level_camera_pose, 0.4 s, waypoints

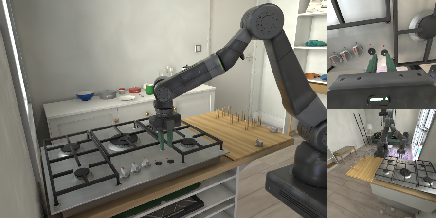R -6 405 835, 0 100 0, 89 0 45, 23. Base. Camera 519, -1 30 95, 100 4 0
R499601459500600500589500545023 B500500500

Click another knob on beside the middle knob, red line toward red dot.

R532601472500600500592499539023
